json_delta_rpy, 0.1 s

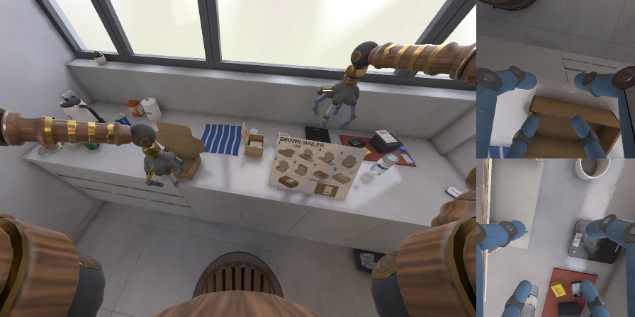R 769 -463 325, 0 0 -100, 73 -69 0, 114, tips 0 -67 179, 67 0 179, 0 67 179, -67 0 179. L 520 335 158, 0 0 -100, -71 70 1, 76, tips 0 48 179, 47 0 179, 0 -48 179, -48 0 179. Base. Head 0 52. Camera 112 0 829, 62 0 -79, 0 -100 0

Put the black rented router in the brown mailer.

{"right": {"grip": 0.59}, "base": {"forward": 1.3, "left": -31.0, "turn_left": 0.6}}
